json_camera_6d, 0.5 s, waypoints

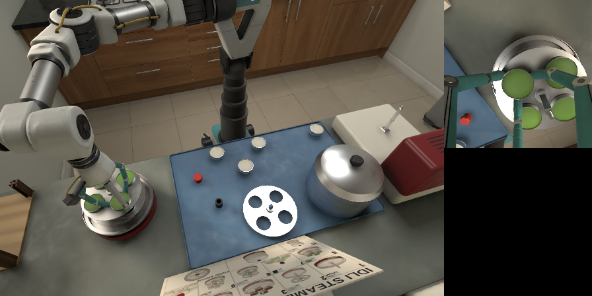R -282 145 657, 1 61 79, -75 -52 41, 48, tips 0 -31 199, 26 15 199, -26 15 199. Base. Camera 734, -1 -62 -79
{"arm": {"position": [-0.282, 0.145, 0.657], "rotation": [-0.664, 0.595, -0.453, -0.748, -0.520, 0.413], "gripper": 0.048, "thumb": [0.000, -0.031, 0.199], "index": [0.026, 0.015, 0.199], "middle": [-0.026, 0.015, 0.199]}, "base": [0.000, 0.000, 0.000]}

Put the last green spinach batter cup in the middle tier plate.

{"arm": {"position": [-0.282, 0.146, 0.659], "rotation": [-0.664, 0.595, -0.453, -0.748, -0.519, 0.414], "gripper": 0.039, "thumb": [0.000, -0.029, 0.199], "index": [0.024, 0.013, 0.199], "middle": [-0.024, 0.013, 0.199]}, "base": [0.000, 0.000, 0.000]}
